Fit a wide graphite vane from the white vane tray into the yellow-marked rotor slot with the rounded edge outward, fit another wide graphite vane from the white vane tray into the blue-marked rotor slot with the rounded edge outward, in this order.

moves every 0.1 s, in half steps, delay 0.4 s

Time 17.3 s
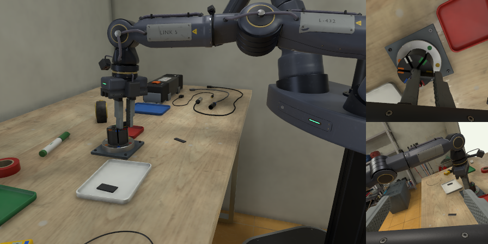C520 R523511496472507404409530529110e576439537 L463567423495600495571507570019e544504416

hold
hold
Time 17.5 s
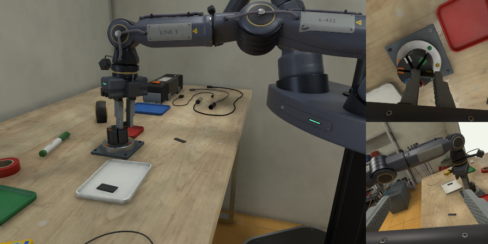C520 R523511496472507404409530529110e576439537 L464567423495600495571507570019e544504416

L502500496500500500500
L499500496
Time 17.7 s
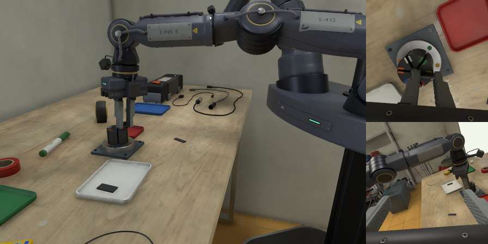C520 R523511496472507404409530529110e576439537 L464567423494600495571508570019e545502417

L498498494
Le492530474
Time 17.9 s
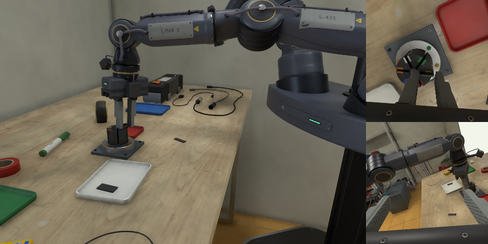C520 R523511496472507404409530529110e576439537 L464567423494600495571507570029e545502418

L501498494
hold
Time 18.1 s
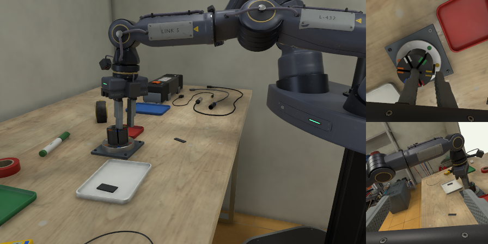C520 R523511496472507404409530529110e576439537 L464567423494600495571508570023e545502418

hold
L504480495501510502504
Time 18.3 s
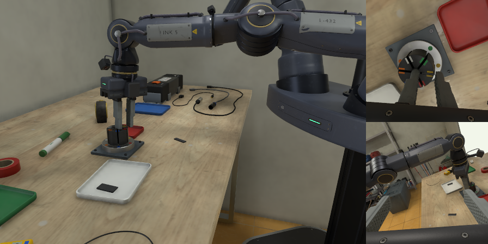C520 R523511496472507404409530529110e576439537 L463567422495600495571507570023e544506414

L507464493499520503500
L509460489501528504500
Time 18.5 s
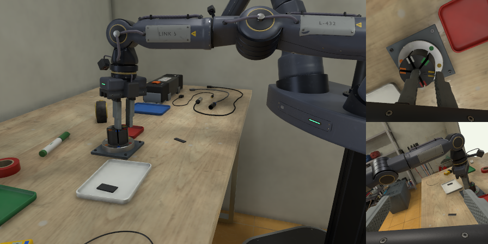C520 R523511496472507404409530529110e576439537 L463567422495600495571507570024e544506414

L511470483501534504500
L508476480499536506500
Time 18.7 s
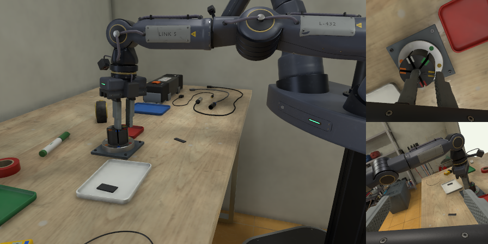C520 R523511496472507404409530529110e576439537 L463567422495600495572507569024e544503415

L507480478499538506500e510466512
L506482477499538506500
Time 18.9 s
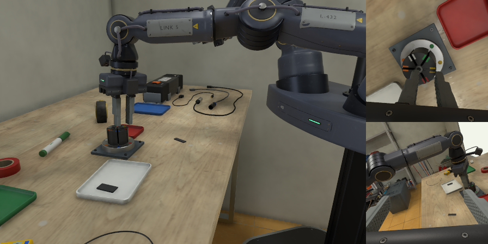C520 R523511496472507404409530529110e576439537 L463563421493600496576508565023e545499418

L505486475499538506500
L505488475497538507500
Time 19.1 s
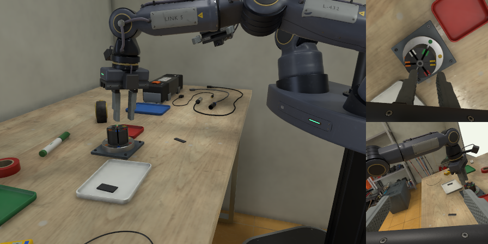C520 R523511496472507404409530529110e576439537 L464560420491600497583509555028e547492420

L507490474497536507500
L505490475497536507500
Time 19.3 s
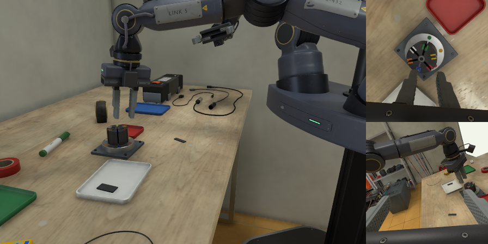C520 R523511496472507404409530529110e576439537 L464558418489599498590511542028e549487422

L503490472497538507500
L505494471496536505500
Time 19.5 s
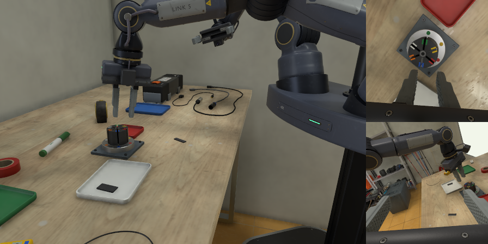C520 R523511496472507404409530529110e576439537 L465557415487599499595513529028e550484422

L505496471494536506500
L506496472496538508500
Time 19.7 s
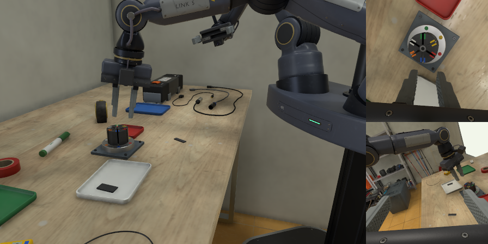C520 R523511496472507404409530529110e576439537 L465556413484599500598516515028e551481421

L505496471496538508500
L505496471496536508500
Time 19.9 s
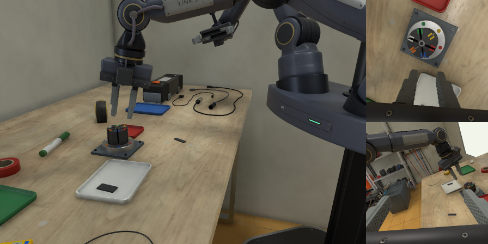C520 R523511496472507404409530529110e576439537 L465555410482598502598518501028e551478419

L505498471494534509500
L505498471494534509500
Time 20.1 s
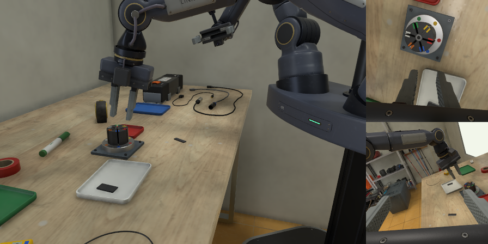C520 R523511496472507404409530529110e576439537 L465555407480598503597520487028e552476418

L503500472493536507500
L503500472493536507500
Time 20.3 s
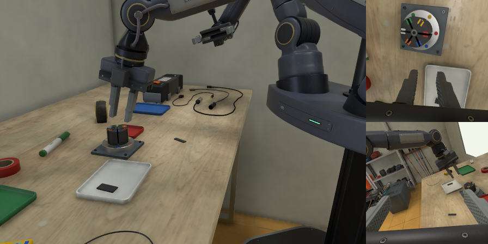C520 R523511496472507404409530529110e576439537 L466554404478597504594523473028e552473415

L504502469492536510500
L504502469492536510500
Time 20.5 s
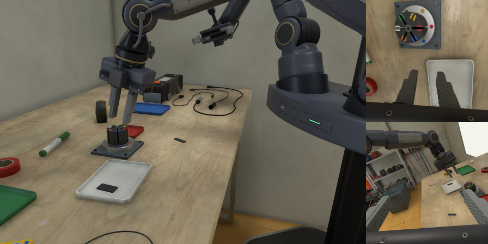C520 R523511496472507404409530529110e576439537 L466554400475597505588525460028e553471413

L505504471491536508500e501496476
L503504472491534508500e501496476
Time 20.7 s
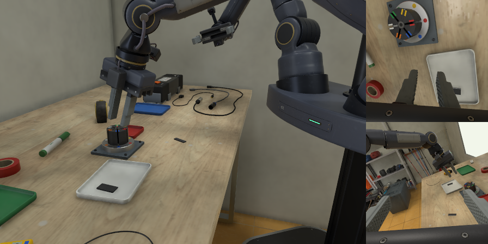C520 R523511496472507404409530529110e576439537 L466554397473596506581526448028e553469410

L504506469492536510500e502496470
L504506469492536510500e502496467
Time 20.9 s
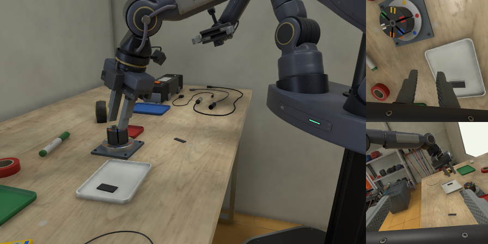C520 R523511496472507404409530529110e576439537 L466555394471595507572527437028e554468407

L505506471489534509500e501496466
L503508472488534510500e503498465
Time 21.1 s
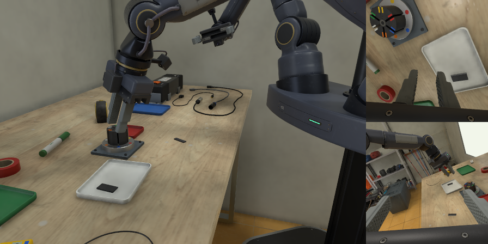C520 R523511496472507404409530529110e576439537 L466555391469595508562527426028e554467404

L503510472491534511500e502502463
L503512472491534511500
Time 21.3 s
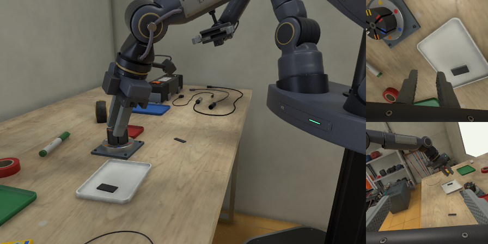C520 R523511496472507404409530529110e576439537 L466556388466594510551527418028e554466401

L503512472488534510500
L504514473488534510500
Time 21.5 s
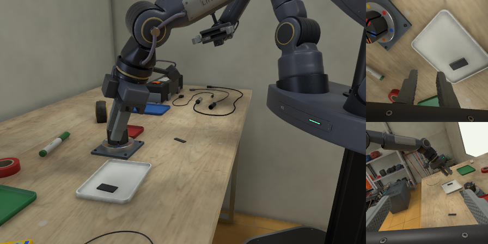C520 R523511496472507404409530529110e576439537 L466557385464593511538525411028e554466397

L504516473488534510500
L502520474488534510500
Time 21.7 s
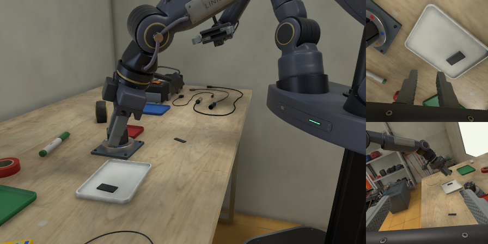C520 R523511496472507404409530529110e576439537 L466558382462592512526523406028e555466393

L502524474487534513500
L502528477487532513500
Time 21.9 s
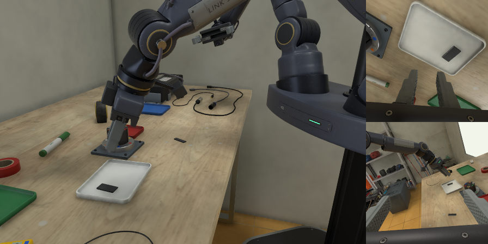C520 R523511496472507404409530529110e576439537 L466560379460591513512519403028e555466389

L503532479488530510500
L503536486491524508500
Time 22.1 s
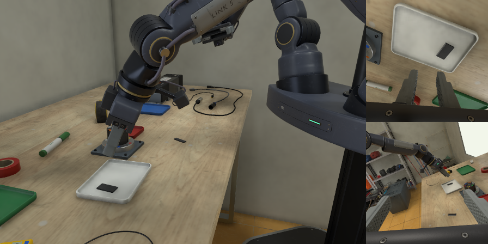C520 R523511496472507404409530529110e576439537 L466562376458590514499515401028e555467385

L502536489493516507500
L501524494
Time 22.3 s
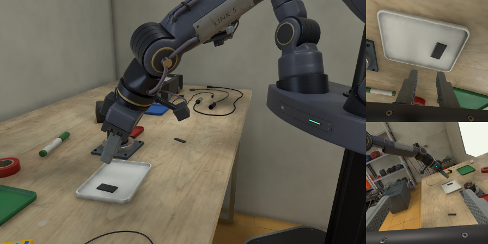C520 R523511496472507404409530529110e576439537 L466565373456589515485509402028e555468380

hold
hold
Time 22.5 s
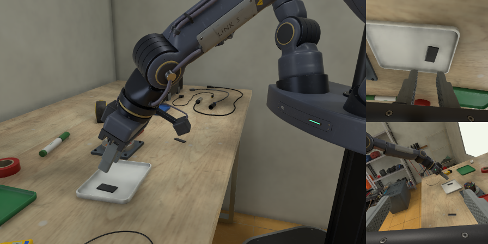C520 R523511496472507404409530529110e576439537 L466568371454587516473504404028e555471376

hold
L501510502
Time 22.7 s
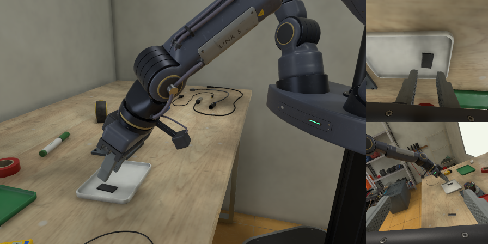C520 R523511496472507404409530529110e576439537 L466572370453587517467500406028e555473373

L501520504498500501500
L501524504
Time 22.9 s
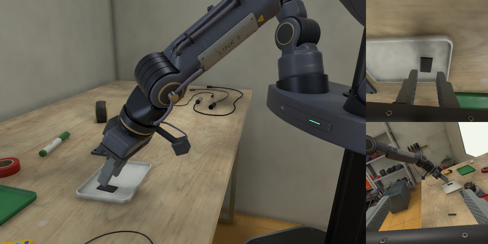C520 R523511496472507404409530529110e576439537 L466574370453587517466500406028e555474372

L501518502
L502514499
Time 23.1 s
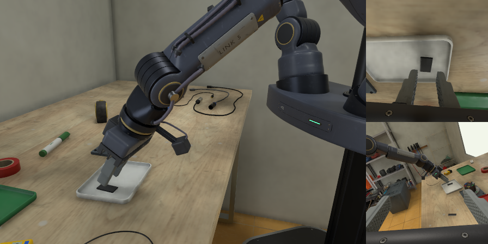C520 R523511496472507404409530529110e576439537 L466574370453587517467500406028e555474372

L502508499
hold
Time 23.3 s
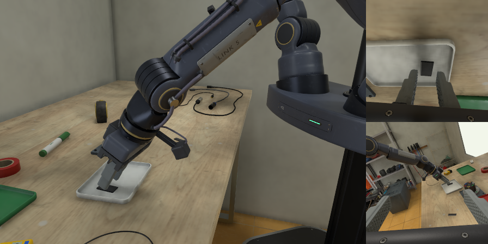C520 R523511496472507404409530529110e576439537 L466577371453587516466499406028e554476373

hold
L503502501500500500497
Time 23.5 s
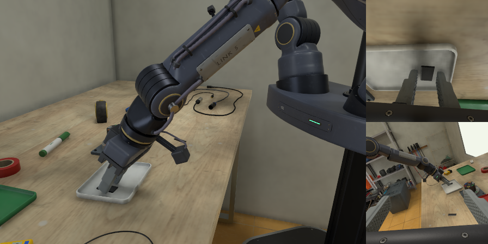C520 R523511496472507404409530529110e576439537 L466579371453587516467499406028e553477372

L503502501500500500496
hold
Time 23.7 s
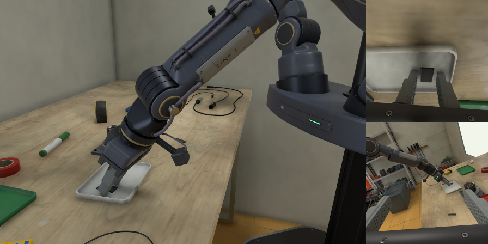C520 R523511496472507404409530529110e576439537 L466579371452586516467499406028e553478372

hold
L503502501500500500497
hold
L503502501500500500497
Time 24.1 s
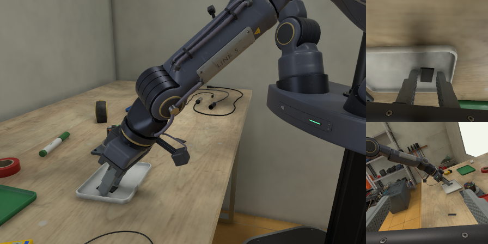C520 R523511496472507404409530529110e576439537 L466579371452586516467499406026e553478372

hold
hold
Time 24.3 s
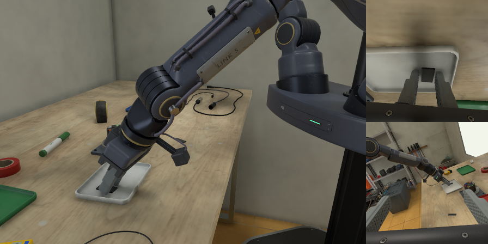C520 R523511496472507404409530529110e576439537 L466579371452586516467499406024e553478372

hold
hold
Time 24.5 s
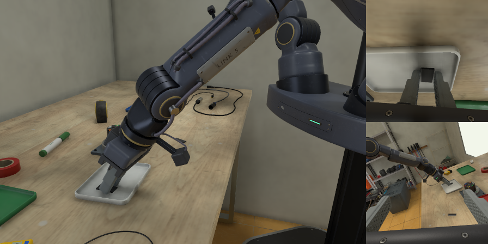C520 R523511496472507404409530529110e576439537 L466579371452586516467499406020e553478372

hold
L489486505499496498500
L472470511501492497500
L448470522501486497500
L437484527501482497500
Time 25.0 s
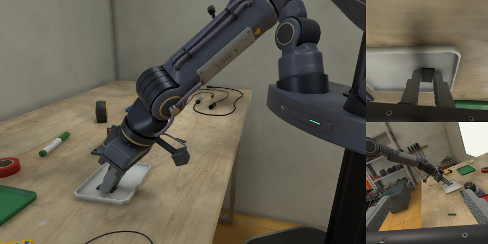C520 R523511496472507404409530529110e576439537 L466579371452586516467499406019e553478372

L447500525499486498500
L465510516500490500500
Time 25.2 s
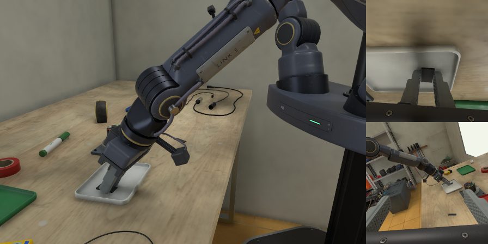C520 R523511496472507404409530529110e576439537 L465578371452587515468499405019e553478373

L484512505
L496510501
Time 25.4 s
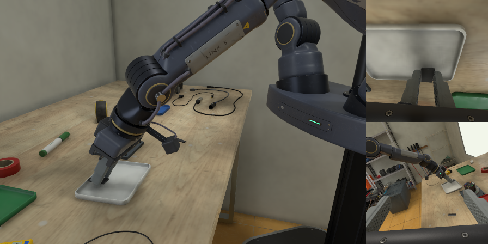C520 R523511496472507404409530529110e576439537 L459575373453587513473500404019e550479379

L502508499
L502508499
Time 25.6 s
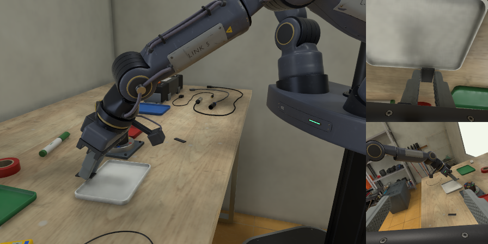C520 R523511496472507404409530529110e576439537 L453575376453588510478500402019e547484384

hold
L504502499500500500496
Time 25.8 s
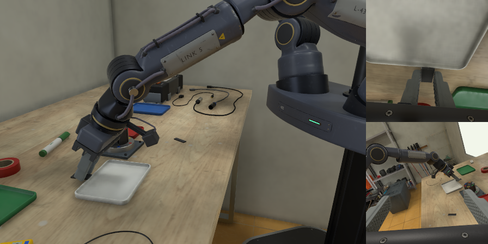C520 R523511496472507404409530529110e576439537 L451577377453588510480500402019e546488386

L504500499500500500509
hold
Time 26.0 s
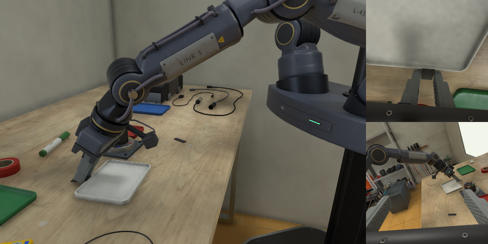C520 R523511496472507404409530529110e576439537 L451578377453587510480500402019e546489386

hold
hold
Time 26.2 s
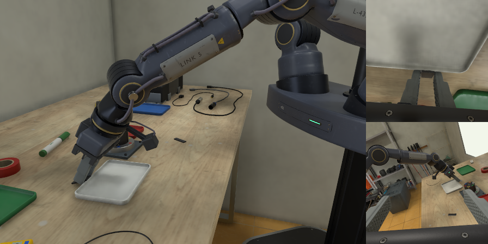C520 R523511496472507404409530529110e576439537 L450578377452587510480500402019e546489386

hold
hold
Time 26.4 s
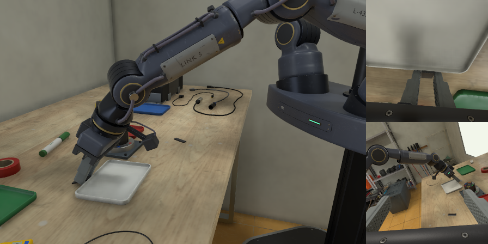C520 R523511496472507404409530529110e576439537 L451578377453587510480500402019e546489386

L503474501497504502504
L503452505494510502500
L504446509488518503500
L505454511482526505500
L506460513479530504500
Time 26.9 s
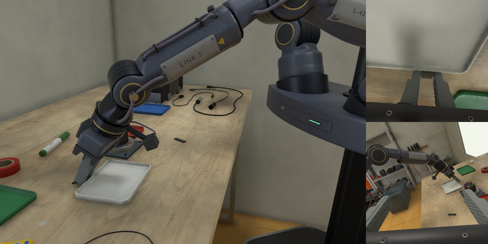C520 R523511496472507404409530529110e576439537 L451578377453587510480500402019e546489386

L506464513479530504500
L507470514479532504500
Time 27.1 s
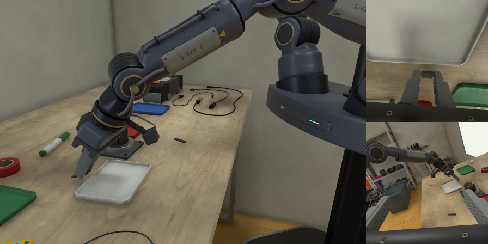C520 R523511496472507404409530529110e576439537 L451572378452587509475496403019e548483387

L508474516479530504500
L507476514479530504500
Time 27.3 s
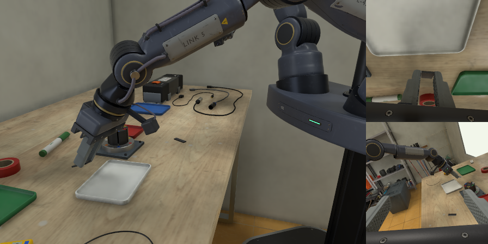C520 R523511496472507404409530529110e576439537 L451569379451587508468490406019e548481387

L507478517479530504500e507480517
L507480517479530504500
